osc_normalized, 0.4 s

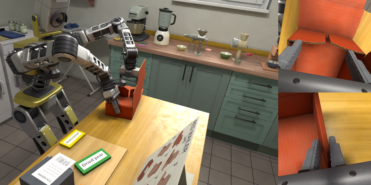R 468 -64 44, 47 -11 -88, 8 -98 17, 18. L 451 148 83, 1 0 -100, 100 7 1, 84. Base. Camera 773 -940 648, -20 86 -47, 96 28 10

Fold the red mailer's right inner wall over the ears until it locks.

[0.009, 0.002, -0.003, 0.261, 0.023, 0.008, 0.80, 0.000, 0.000, 0.000, 0.000, 0.000, 0.000, -0.53, 0.000, 0.000, 0.000]
